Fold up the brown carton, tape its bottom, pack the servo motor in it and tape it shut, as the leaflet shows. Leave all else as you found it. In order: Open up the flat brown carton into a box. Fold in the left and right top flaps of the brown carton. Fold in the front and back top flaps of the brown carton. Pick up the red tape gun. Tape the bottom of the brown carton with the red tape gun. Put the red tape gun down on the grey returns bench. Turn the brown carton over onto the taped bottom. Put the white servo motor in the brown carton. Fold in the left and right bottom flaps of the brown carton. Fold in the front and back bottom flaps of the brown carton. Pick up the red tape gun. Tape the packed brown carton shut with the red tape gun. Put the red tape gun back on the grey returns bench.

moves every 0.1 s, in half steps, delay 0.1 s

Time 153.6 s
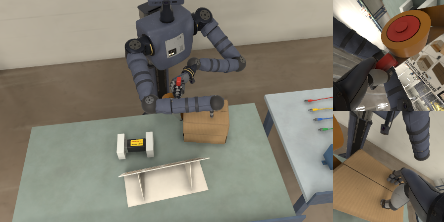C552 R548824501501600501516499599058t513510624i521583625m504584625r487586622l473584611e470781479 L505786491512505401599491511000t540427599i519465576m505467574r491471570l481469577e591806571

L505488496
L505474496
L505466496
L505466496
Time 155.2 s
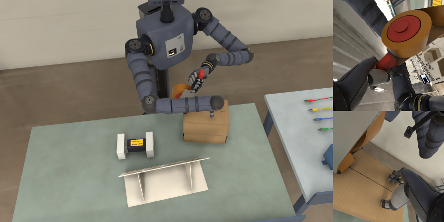C552 R548824501501600501516499599059t513510624i521583625m504585625r487586622l473584611e470781479 L529772489509511401597522512000t540427599i519465576m505467574r491471570l481469577e604802585

L513504494
R499518498503500500500
hold
hold
R503494487503502500500 L503504497499502498500
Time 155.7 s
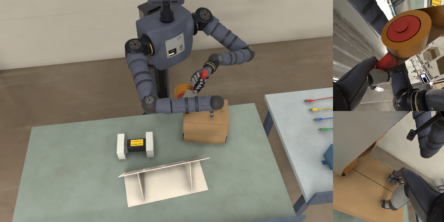C552 R548824501501600501516499599059t513510624i521583625m504585625r487586622l473584611e470781479 L530773489509512401597522512000t540427599i519465576m505467574r491471570l480469577e605801586

R503472472503504500500 L503504497499504498500
R494462441503510500500t501499500i500501500m500501500l500500499 L505504496500502500500t501485485
R476470416502516499500i500501500 L509506498500502503500
R468488405502518499500e468484489 L519512498500500510500
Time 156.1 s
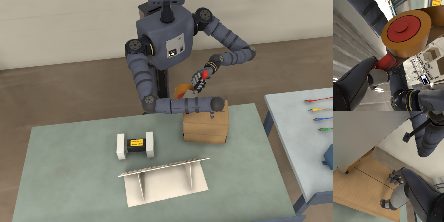C552 R547819492500600502521498598060t515509624i521584625m504585625r487586622l473583611e467778478 L531773488507512401597523510000t542427599i519465576m505467574r491471570l481469577e606801587

R467508411500516500500l499506498e474490493 L533518496501500517500
R480532447498510501500e486510498 L550526495500500523500
R495546484e494518502 L562530494502500524500t497485485l500500496
R501534502 L572528494502500519500
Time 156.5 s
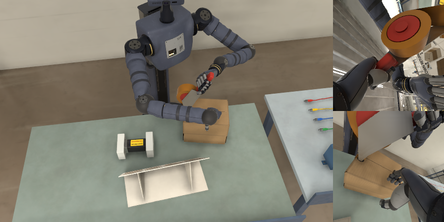C552 R541821477501600502531498595061t515509624i521585625m504585625r487586622l474583611e464778477 L537775488505514401593535510000t543427599i519465576m505467574r491471570l481469577e608804593

R501510502500500500500 L578522491499498511500
Rl500500499 L572514491498498504500
Ri500501500m500500501l499504499 L563508493
L561506492
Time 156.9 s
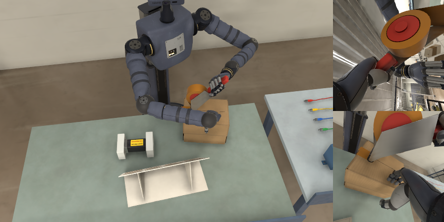C552 R541825477501600502531497595061t515509624i521584625m504585625r487586622l474583611e464780477 L553779487504516401588547511000t543427598i519465576m505467574r491471570l480469578e613798602

L559506494
Ri500501500m500501501l500501499 L559504494
Rl500501499 L559504494
R502506499l500501499 L558506492
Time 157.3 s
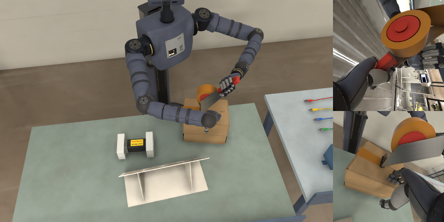C552 R541825477501600503531497595061t515509624i521585625m504585625r487586622l473585610e464780477 L566779485504516401587547511000t543427598i519465576m505467574r491471570l480469578e619785607

Rl500500499 L558506492
Rl499505498 L558504492
L558506492
L559506494
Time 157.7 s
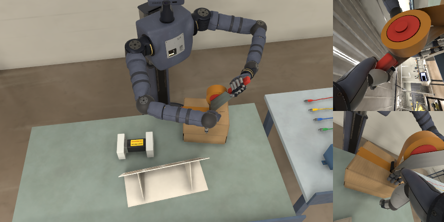C552 R541825477501600503531497595061t515509624i521585625m504585625r487586622l474583611e464780477 L579779484504516401587547511000t543427598i519465576m505467574r491471570l480469578e622773609

R501504502m500502501 L559506494
R498492507l500500499 L559506494
R492480519498498501500 L556504493
R480482549500484500500m499500500l500500499 L549504494499500496500
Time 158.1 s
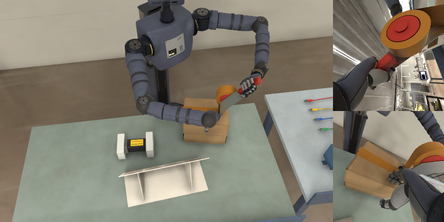C552 R541824477501600502531497595062t515509624i521585625m504586626r487586622l474584611e463779477 L591779483504516401587547511000t543427598i519465576m505467574r491471570l480469578e622769610

R472492579500474500500m500499499l498506498 L539504494497500497500
R480500596500480500500e480504498 L529502495497500497500
R492506596 L523500494499500498500
R500520567 L522502495
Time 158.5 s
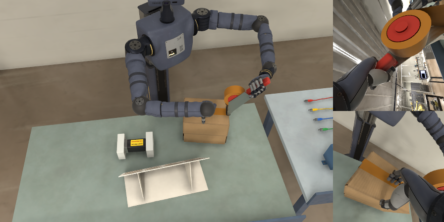C552 R536822493501600502518498598061t515509624i521585625m504586625r487586622l474583611e459780476 L600779482504516401587548511000t543427598i519465576m505467574r491471570l480469578e622767609

R502532534l500500499 L520502497500500503500
R500522513 L519520498500500510500
Rt500502501l499505498 L517540496503500516500
Rt500504501 L516544495505498522500
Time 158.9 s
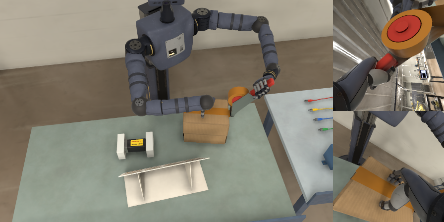C552 R537824502501600501517499598065t514505624i521585625m504585625r487586622l474581611e458782477 L605783482503516401585551511000t543427598i519465576m505467574r491471570l480469578e622771607

L513532494504498525500
Rt501505501 L506518498502500522500
Rt500506501m500500501l500500499 L497506497503500516500e499504496
L492500496503500513500
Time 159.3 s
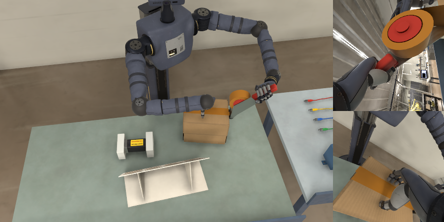C552 R537824503501600500517499599065t515505624i521585625m504585625r487586622l473584610e458782477 L608790481502517401579560512000t543427599i519465576m505467574r491471570l480469578e621774606

Rt500507501
Rt500507500l499506498
R497518500t500508500 L490496498
Rm499500500 L490500498
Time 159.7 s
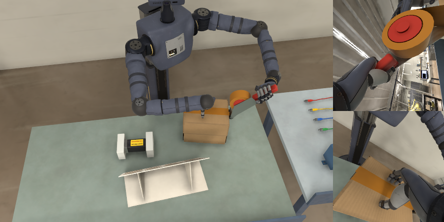C552 R537824502501600500517499599065t515506625i521585625m504585625r487586622l474582611e458782477 L609790481501517401578561512000t543428599i519465576m505467574r491471570l480469578e621774605

L493510498503500513500
Rt500509499 L496524498
L495530497504498515500
Rt500510500l499500500 L492530496
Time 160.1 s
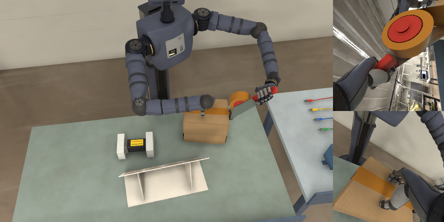C552 R537824503501600501517499599065t515506624i521586625m504586625r487586622l474584611e458782477 L609795481501518402577562512000t543428599i519465576m505467574r491471570l480469578e620776604

Rl499504499 L487524497502500512500
L482518499502500509500
Rt500510500m500498501 L472498500501500502500
Rt500510500l500501499 L460482501501498494500
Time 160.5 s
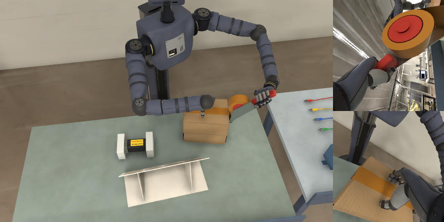C552 R537824502501600501517499599064t515507624i521586625m504587625r487586622l473586610e458782477 L608799481501517401579561511000t543428599i519465576m505467574r491471570l480469577e620779604

Rt500511500l500501499 L451470503500498487500
Rl500501499 L448468503499500483500
Rl500500499 L459478500501500492500
Rm499497500l499504499 L473490499503500503500
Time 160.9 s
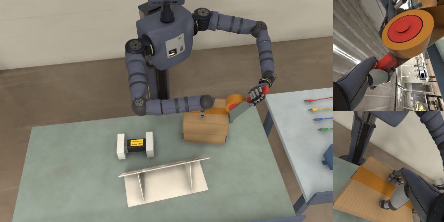C552 R537824503501600501517499599064t516507624i521586625m504587625r487586622l474583611e458782477 L601793482504514401589545510000t543428599i519465576m505467574r491471570l480469578e621775606

Rt499511500 L484498500502500509500
Rt498511500l498506498
Rt498511500m500497500l500501500
hold
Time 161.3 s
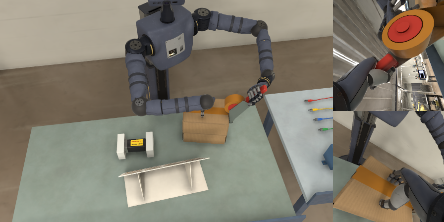C552 R537824502501600501517499598062t516508624i521586625m504586625r487586622l474585610e458782477 L599793482504514401590543510000t543428599i519465576m505467574r491471570l480469578e621774607

R497510500503500500500t497509500i500501500m500499500r500502500l499505499 L493496498
R495474504504504502500 L519484498503500513500
R492436506504508505500t497507500 L550468498503498516500e502480496
R491440505500516510500t500495500m500501500 L580458500505494516500e502466496
R491472505501526517500t501492500m500502500 L584460502511490514500
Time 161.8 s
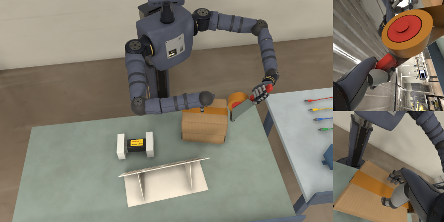C552 R535816503498600502522499598054t513516624i521587625m504585625r487587622l473588610e457779476 L607789481504516401587548511000t543427599i519465576m505467574r491471570l480469578e621772607

R491492502501532520500t502492500 L566482506518482513500
R490498500501532520500t501495500 L546512509526476513500
R491498502502532519500 L533526512525476516500
R493498503502532519500 L531528516523476520500
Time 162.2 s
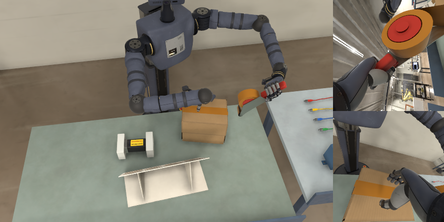C552 R533814504483599504544503590064t515508624i521587625m503587625r487587622l473588610e456775476 L621788482515530406580553529000t543427599i519465576m505467574r491471570l480469578e622766609

R493496503502532519500 L531528519523476522500
R493496503502532519500 L529528520523476525500
R493498503503532516500e487488497 L528530521521478526500
R491498502503532516500e487488497 L526530523520478525500
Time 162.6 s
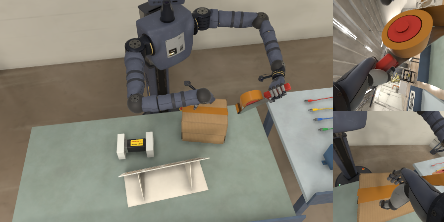C552 R531813505471595512564510576065t515507624i521587625m503587625r487587622l473588610e454774475 L628796487525548416563558552000t543427599i519465576m505467574r491471570l480469578e623766614

R493496503504532517500e490486498 L523530522520476525500
R494496505504532517500e486488498 L523528525520476525500
R494496505503532516500 L521530526519476526500
R493496503503532516500 L520530528519476526500
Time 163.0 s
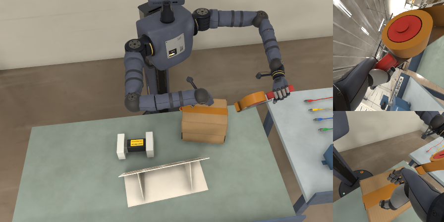C552 R529812506463590523579518558065t515507624i521587625m503587625r487587622l473588610e451771475 L635803492529564429542558570000t543427599i519465576m505467574r491471570l480469578e623766619

R493496503503532516500 L517534530519476526500
R495496504503534516500 L515532529517476525500
R495498504504534515500 L512536531517476525500e498536522
R495496504504532515500 L512536531516474526500e496540521
